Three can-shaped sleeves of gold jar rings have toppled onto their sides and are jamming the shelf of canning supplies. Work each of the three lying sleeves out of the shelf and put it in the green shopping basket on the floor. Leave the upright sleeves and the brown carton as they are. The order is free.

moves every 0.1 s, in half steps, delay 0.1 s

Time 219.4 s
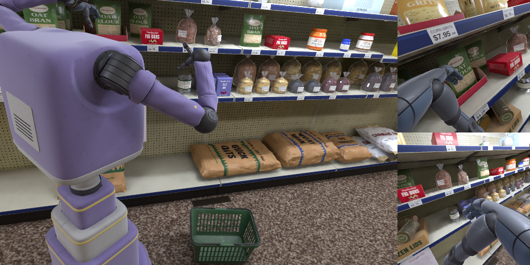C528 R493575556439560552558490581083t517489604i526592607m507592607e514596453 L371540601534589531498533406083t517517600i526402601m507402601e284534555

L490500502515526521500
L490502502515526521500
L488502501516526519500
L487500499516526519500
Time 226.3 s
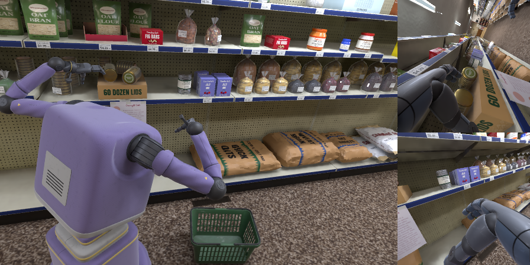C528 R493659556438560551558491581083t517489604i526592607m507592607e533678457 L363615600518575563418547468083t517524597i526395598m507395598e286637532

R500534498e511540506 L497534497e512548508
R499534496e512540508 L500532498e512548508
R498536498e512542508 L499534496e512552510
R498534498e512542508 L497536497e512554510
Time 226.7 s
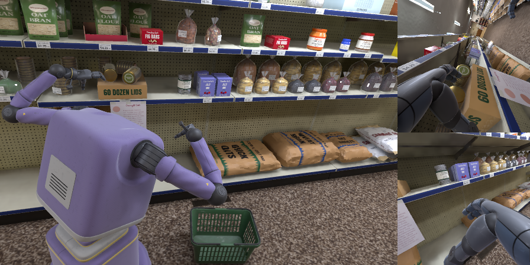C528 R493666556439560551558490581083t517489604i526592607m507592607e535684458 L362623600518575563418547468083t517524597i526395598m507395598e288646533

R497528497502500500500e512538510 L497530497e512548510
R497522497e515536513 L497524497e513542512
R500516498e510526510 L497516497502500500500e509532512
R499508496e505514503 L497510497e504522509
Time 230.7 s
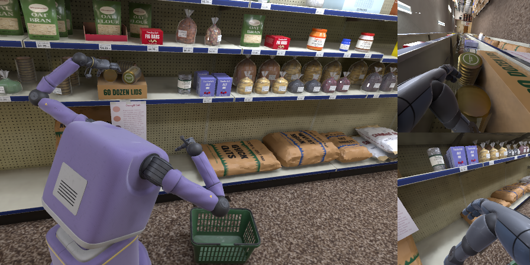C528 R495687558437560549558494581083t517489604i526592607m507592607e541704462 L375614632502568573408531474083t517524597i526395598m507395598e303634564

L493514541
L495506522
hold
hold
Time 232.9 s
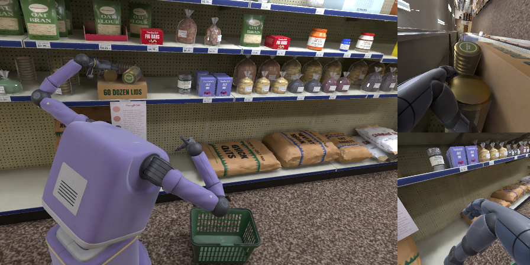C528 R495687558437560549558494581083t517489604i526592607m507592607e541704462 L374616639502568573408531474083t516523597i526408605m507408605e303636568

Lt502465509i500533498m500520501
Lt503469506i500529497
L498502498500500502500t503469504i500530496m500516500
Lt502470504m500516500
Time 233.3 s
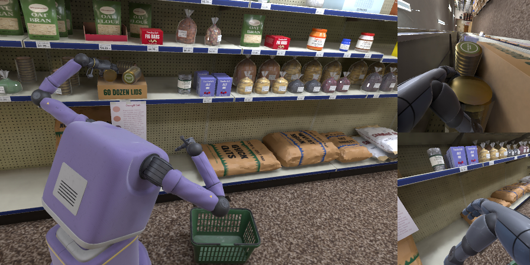C528 R495687558437560549558494581083t517489604i526592607m507592607e541704462 L373616639502568573409531474081t516512603i526416607m507416607e304636568

Li500529497
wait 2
L500504500
L500502498
hold
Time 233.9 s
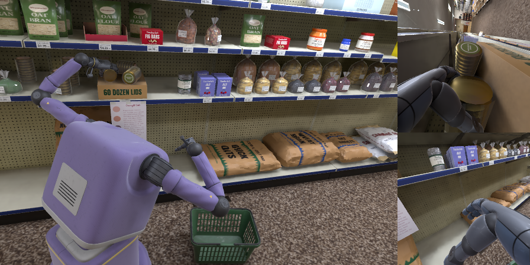C528 R495687558437560549558494581083t517489604i526592607m507592607e541704462 L373615639502568573408530474081t516511604i526415606m507415606e304635568

Lt501472503m500517500
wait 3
L492504493
L486504491t501474503m500518500
L486504493
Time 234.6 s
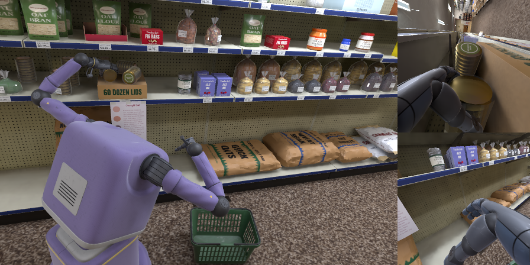C528 R495687558437560549558494581083t517489604i526592607m507592607e541704462 L373615638502568573408531474080t516511604i526415606m507415606e303636567

hold
hold
hold
hold
L501488494t501476503i500531497m500519500
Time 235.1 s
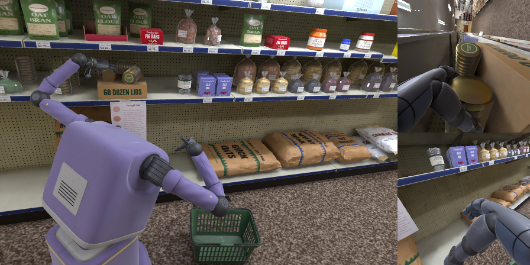C528 R495687558437560549558494581083t517489604i526592607m507592607e541704462 L371615637502568573409531474080t516511604i526415606m507415606e303637567

L502476489
L502476489
hold
L499494496
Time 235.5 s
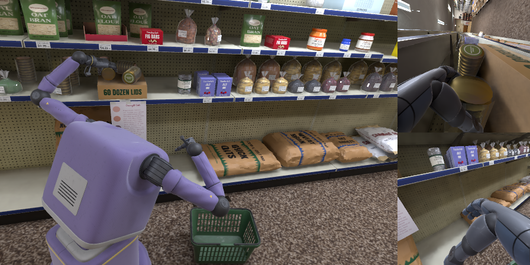C528 R495687558437560549558494581083t517489604i526592607m507592607e541704462 L372612636502568573408530474080t516511604i526415606m507415606e304635566

hold
hold
Rt500496498i500504498m500504498 Lt501477503
Rt500489495i500511494m500511494
Rt499484490i500517489m500513492
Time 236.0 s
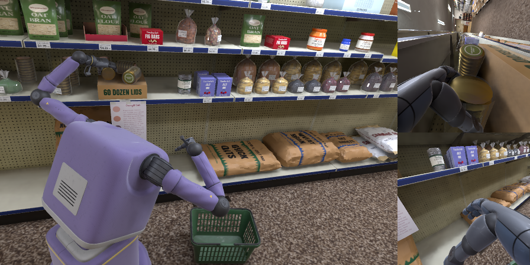C528 R495687558437560549558494581083t517485603i526596605m507596605e541704462 L372612636502568573408530474080t516511604i526415606m507415606e304635566

Rt499484488i500517487m500514490
Rm500512491
Ri500507494m500507494
Rt501498497
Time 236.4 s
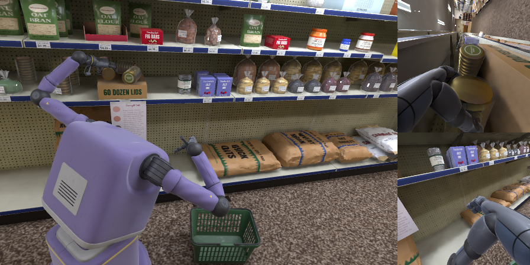C528 R495687558437560549558494581083t516470591i526612593m507612593e541704462 L372612636502568573408530474080t516511604i526415606m507415606e304635566

hold
Rt501502502i500495504m500495504 L501498494
Rt500504504 L507496468503504505500
Ri500495504m500495504 L517494437508510510500
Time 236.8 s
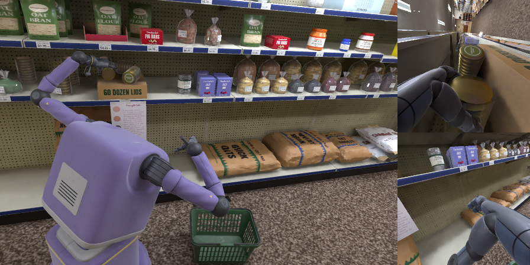C528 R495687558437560549558494581083t517471592i526609595m507609595e541704462 L372612634502567574408529475080t516511604i526415606m507415606e303635566

Rt500502501i500499500m500499500 L525492410512518518500
Rt500508505i500493503m500497501 L531492401515522521500e497494476
Rt500501501i500499500m500499500 L530494405515526523500t500478503i500532497m500520501e500492480
Rt500505503i500493503m500497502 L526496414515526523500
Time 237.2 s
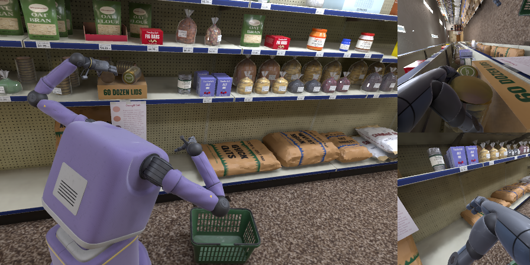C528 R495687558437560549558494581083t517476595i526606597m507606597e541704462 L378611617503561579402519490080t516511604i526415606m507415606e302635562

Rt500496498i500502500m500502500 L525498427513528524500
Rt500501500i500499501m500501500 L525500437512528526500
Rt500497498i500503499m500503499 L527506447510528526500
Rt500499499 L527510453508528525500
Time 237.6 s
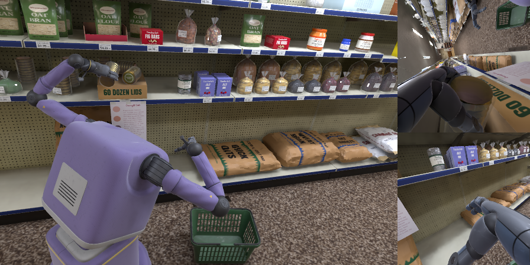C528 R495687558437560549558494581083t517476595i526606597m507606597e541704462 L385612601510553584401498514080t516511604i526415607m507415607e303633560

L528516459505530523500
Rt500499500 L531520463505530523500
L533524466505532523500
R500496502 L534528468503532524500
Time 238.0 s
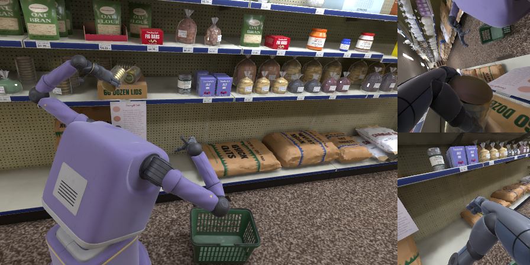C528 R495687558437560549558494581083t517474595i526607597m507607597e541704462 L392616593520552583409479535080t516511604i526415607m507415607e306630563

R501484524502494498500 L535532472501532522500
R496468548503486493500 L535534472501532522500e516480515
R475450555505478487500 L531534475502532520500e516480515
R451436546506474482500 L529534475502534518500
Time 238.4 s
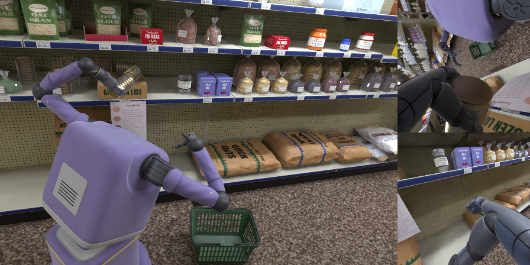C528 R494683565435561546552491585083t517474595i526607597m507607597e542703469 L399623588529555578422466553080t516511604i526415607m507415607e308627566

R430432526510474479500 L527536476502534518500
R418432508512474479500 L527538476502534518500
R416432498513476477500 L525536474503536516500
R416430498515480476500 L521536475503536516500
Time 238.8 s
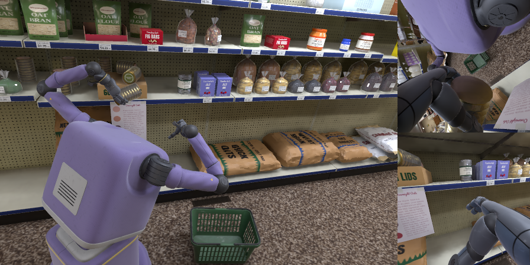C528 R477667570438569537529476593083t517474595i526607597m507607597e541692495 L406633582542559569447454571080t516511604i526415607m507415607e312623572

R416428500517482474500 L518538478503536516500
R416428500519482473500 L516540478505536513500
R413430497519482473500 L514540479505536511500
R413434495517482474500 L511540477505536511500
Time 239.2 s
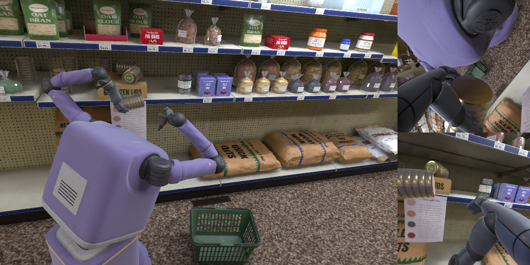C528 R459653570448576539510460591083t517474595i526607597m507607597e535676513 L410642577553562558472447580080t516511604i526415607m507415607e315622578

R418440491513484477500 L508538480506534509500
R428448491512486481500e466428540 L504534483506532507500
R441458493511488485500e479432517 L503528487503526505500e509502514
R456468493508492490500e487440505 L502522489503520503500
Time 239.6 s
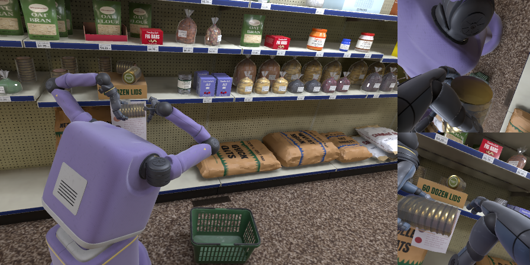C528 R444643569455580540495452588083t517474595i526607597m507607597e529662522 L412649574561563548493444582080t516511604i526415607m507415607e317623581

R476480493505496495500e496468499 L500510492500510502500
Re502494498
L502498498500500500500
L500496498
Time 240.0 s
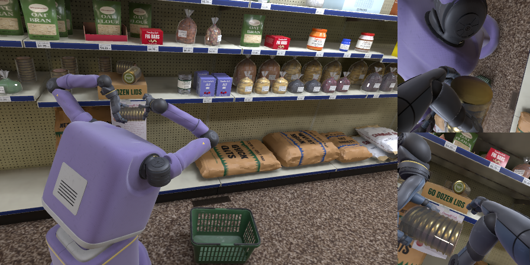C528 R440640569457580541491450586083t517474595i526607597m507607597e527653523 L412652573563564544499443582080t516511604i526415607m507415607e318624582

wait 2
R501496496
L500496498
hold
R499496496
hold
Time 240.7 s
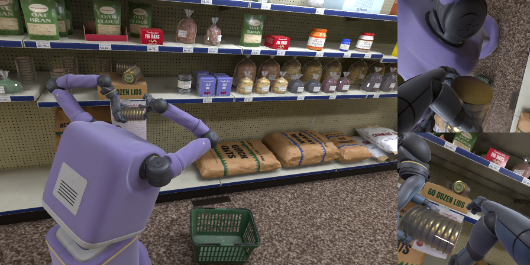C528 R440640569457580541491450586083t517474595i526607597m507607597e527653522 L412652573563564545499443582080t516511604i526415607m507415607e318624582

hold
R489514506500498500500e503504497
R479530517500496500500e500504500
R472538521500496502500e495512507
R469540519
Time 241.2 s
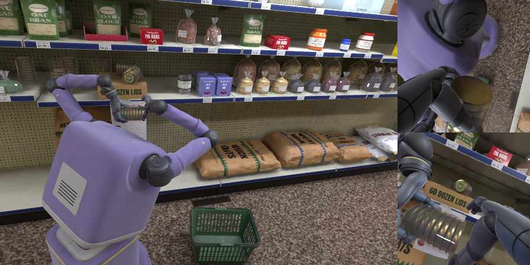C528 R437644571456580541489450586083t517474595i526607597m507607597e526653523 L412652573563564545499443582080t516511604i526415607m507415607e318624582

R472534514500498500500 Lt502477503i500532497
R480526511
R489512505
R496502499
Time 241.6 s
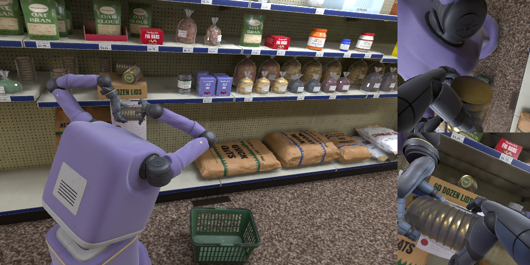C528 R432651574455580540488450586083t517474595i526607597m507607597e524656526 L412652573563564545499443582080t516511604i526415607m507415607e318624582

hold
hold
Rt500506505i500488508m500488508
Rt500512507
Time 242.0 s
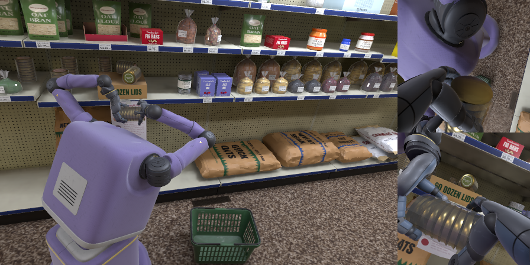C528 R432651575455580540488450586083t517474595i526607597m507607597e523656526 L412652573563564545499443582080t516511604i526415607m507415607e318624582

Rt500511507i500488508m500488508
Rt500508504i500488504m500488504
Rt500504502i500487502m500501499 L502496498
Rt500510504i500487502m500503498
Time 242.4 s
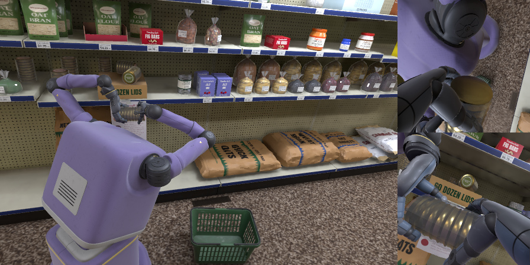C528 R432651575455580540489450586083t517486603i526593605m507593605e523656526 L412652573563564544500443582080t516511604i526415607m507415607e318623582

Rt500513503i500490501
Rt500511502i500491502
Rt500499500
Rt501511503i500488503m500493503
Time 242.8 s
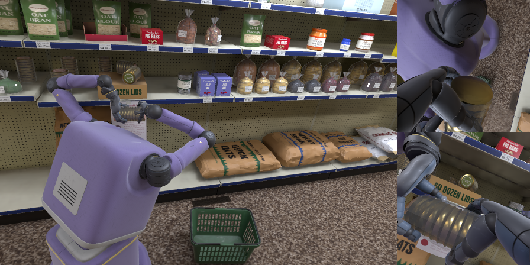C528 R432651575455580540489450586083t516493605i526594605m507594605e523656526 L412652573563564544500443582080t516511604i526415607m507415607e318623582

Rt501527503i500477503m500486503
Rt502542500i500468501m500482503
Ri500469501
Rt501540500i500469501m500482503
hold
Ri500468501
hold
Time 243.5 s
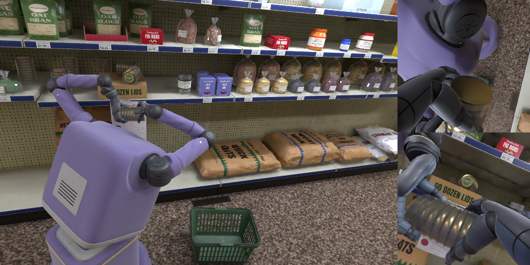C528 R432651575455580540488450586082t517495606i526593606m507593606e523656526 L412652573563564544500443582082t516512604i526414607m507414607e318623582

Lt499488503i500517501m500510501
Lt499500500i500499500m500499500
Lt500502499i500498500m500498500
Lt500503499i500497500m500497500
Lt501506497i500491497m500492497
Lt501513492i500481490m500484492
Lt500512492i500480488
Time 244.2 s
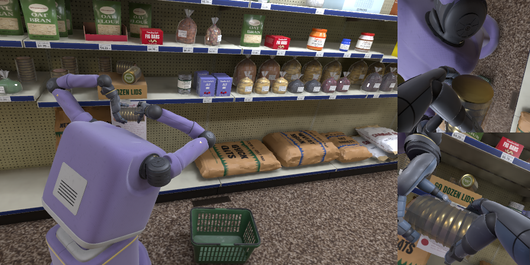C528 R432651575455580540488450586082t518494606i526592606m507592606e523657526 L412651573563563544499443582083t516517602i526407606m507407606e318623582

Lt498506495i500489493
Rt498541500i500470500 Lt500501499i500497498
Lt501498501
hold
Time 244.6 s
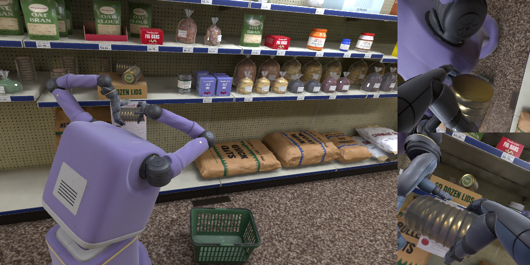C528 R432651575455580540488450586082t518494606i526592606m507592606e523656526 L412651573563563545499443582083t516525596i526394598m507394598e318623582

hold
hold
hold
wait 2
R517504502
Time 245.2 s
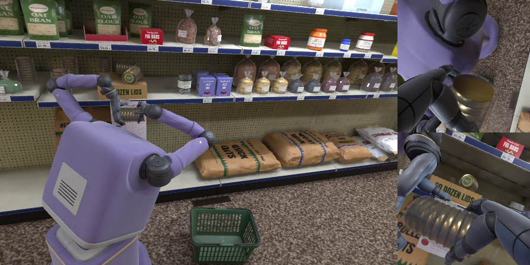C528 R432651575455580540488450586082t517494606i526592606m507592606e523656526 L412652573563563545499443582083t517524596i526395598m507395598e318623582

R543514511
R564534512496504501500
R573554504488510501500
R571570495481516498500 L500494500500496500500
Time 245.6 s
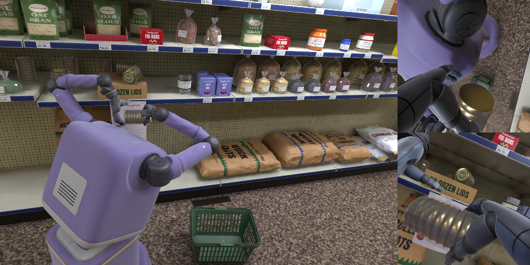C528 R444659577456582538492454588082t517494606i526592606m507592606e531664519 L412652573563564545499443582083t517524596i526395598m507395598e318623582

R566580485475520497500 L504486507497490497500
R563584480471524498500 L505478513494482493500
R563586478471526496500 L506474517492478492500
R561584478471528496500 L507472521492474490500
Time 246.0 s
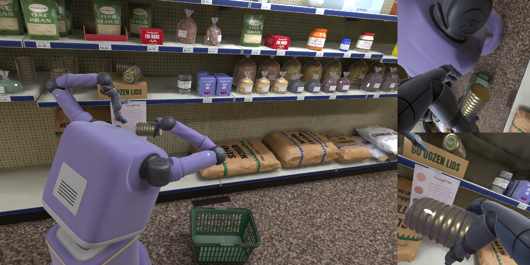C528 R458678573464589528507473596082t517494606i526592606m507592606e538671510 L413648576560563549487447584083t517524596i526395598m507395598e317623582

R562586476473528498500 L507470523490474490500
R562584476475528497500 L505470521489474488500
R562584474475530497500t498541499m501483502 L503470522489474488500
R562584474475532497500 L501470524489472488500
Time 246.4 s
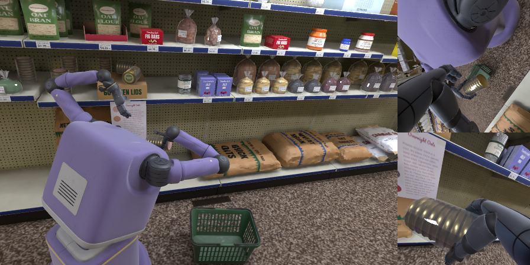C528 R472697568470594517527492596082t517494606i526592606m507592606e542678501 L414642582555562555467456583083t517524596i526395598m507395598e316624580

R561586472475532497500 L503470524489472488500
R561586470477530499500 L503470524489474488500
R563586470479530498500 L501468522489474488500
R563586470481532498500 L499470523491474488500e497494484
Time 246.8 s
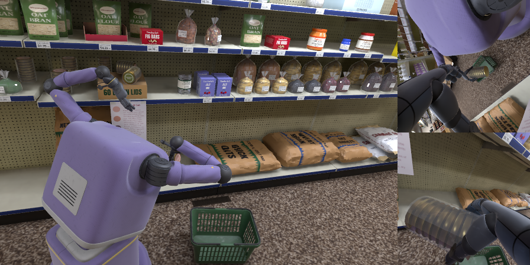C528 R486717562474596507549507587082t517494606i526592606m507592606e545685491 L414636587549563560447467578083t517524596i526395598m507395598e315624579

R561586468483532498500 L499470525491474488500
R558586467483532498500 L497470525489474486500
R558584467485530497500 L497468525489476486500
R558586467485530497500 L496470528491476486500
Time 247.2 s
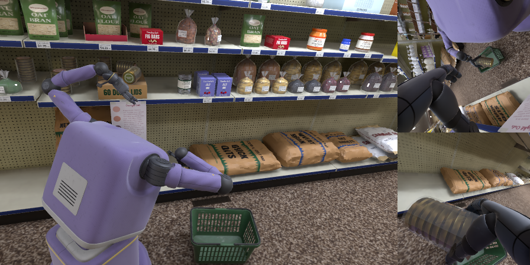C528 R499736555476597500568517571082t517494606i526592606m507592606e545692482 L414630593543564564430479568083t517524596i526395598m507395598e314623576

R558586467487530499500 L495470526491474486500
R558586467490530500500 L493470526489474486500
R558590465489530498500 L493470526489476486500
R556588467491528498500 L491472526490476484500
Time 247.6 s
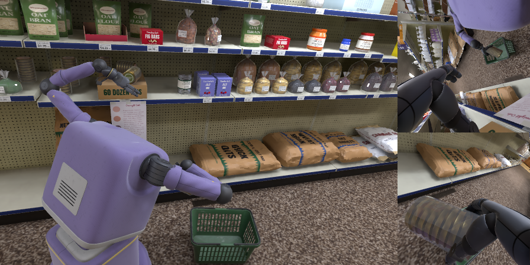C528 R510753548476597497581521555082t517494606i526592606m507592606e544696475 L413625599538565566418491557083t517524596i526395598m507395598e314623574

R556588467494526499500 L490470529490476484500e498492482
R556588467494526499500 L488470527490476484500
R554590468494526499500 L488470527490476484500
R553594470496526501500 L486472530490478482500
